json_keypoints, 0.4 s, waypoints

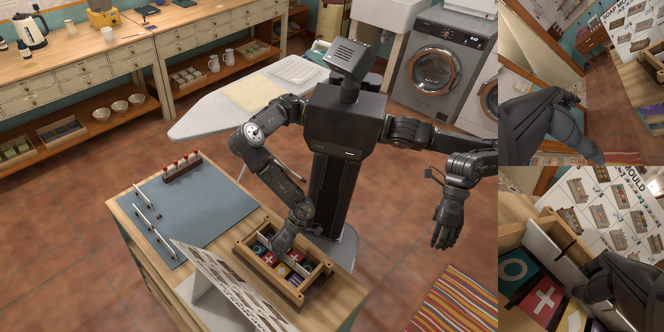R 522 -74 887, 1 -7 -100, 93 -36 3, 0, tips 12 33 104, 20 46 105, 5 45 105, -9 35 48, -18 35 43. L 418 343 1117, 0 0 -100, -100 0 0, 81, tips 13 10 103, 18 -89 104, 3 -90 105, -11 -90 102, -24 -88 86. Base. Camera 1139 77 1936, -66 -29 -70, -38 93 -2
{"right": {"points": [521.4, -65.4, 1006.6, 512.9, -70.7, 886.6, 531.9, -78.0, 887.3], "thumb": [12.5, 32.7, 104.2], "index": [20.5, 45.8, 105.0], "middle": [5.3, 45.4, 105.4], "ring": [-8.8, 35.4, 48.2], "little": [-18.2, 34.7, 43.5]}, "left": {"points": [418.7, 343.5, 1237.0, 368.2, 343.4, 1117.1, 468.8, 343.6, 1116.9], "thumb": [12.7, 10.3, 103.3], "index": [17.7, -89.0, 104.3], "middle": [3.3, -89.5, 105.3], "ring": [-10.5, -90.1, 102.1], "little": [-23.6, -87.9, 85.7]}, "base": [0.0, 0.0, 0.000]}

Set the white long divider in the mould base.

{"right": {"points": [520.9, -65.6, 994.6, 512.7, -70.9, 874.6, 531.3, -77.9, 875.3], "thumb": [12.8, 38.8, 102.2], "index": [19.2, 42.6, 104.2], "middle": [4.9, 41.9, 103.7], "ring": [-9.0, 35.5, 48.3], "little": [-17.8, 34.3, 43.7]}, "left": {"points": [418.5, 343.2, 1237.1, 367.9, 343.3, 1117.2, 468.5, 343.4, 1116.9]}}
